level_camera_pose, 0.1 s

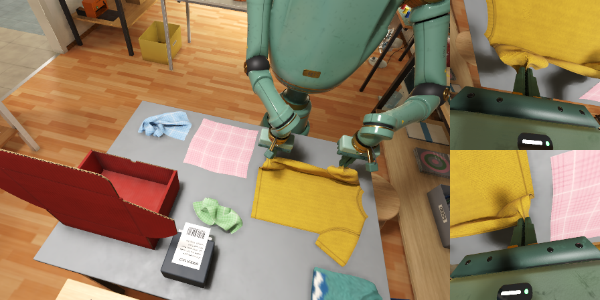R 215 722 553, 3 99 12, -97 0 24, 3. L 454 672 492, 3 99 13, -97 0 23, 3. Base. Camera 784, 5 79 62, 100 -6 0
R554681388503599512403500524003 L613668373503599513403500523003 B500500500

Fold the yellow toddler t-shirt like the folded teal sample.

R553681385503599513403499524001 L612669367503599514403500523000
